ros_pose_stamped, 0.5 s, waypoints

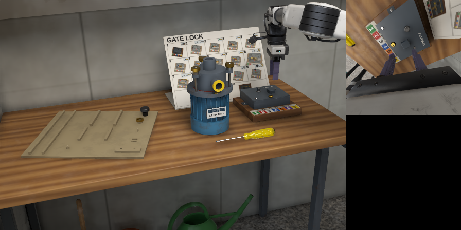R 595 341 144, 1 0 -100, 99 -13 1, 45. Base. Camera -841 843 663, 91 -7 -41, -10 -99 -5
pose: {position: {x: 0.5954, y: 0.3405, z: 0.1440}, orientation: {x: 0.752, y: 0.659, z: 0.003, w: 0.003}}
gripper: {position: 0.0449}
base: {forward: 0.0000, left: 0.0000, turn_left: 0.000}

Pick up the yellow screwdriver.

pose: {position: {x: 0.5954, y: 0.3404, z: 0.1441}, orientation: {x: 0.752, y: 0.659, z: 0.003, w: 0.003}}
base: {forward: 0.0035, left: -0.0421, turn_left: 0.109}
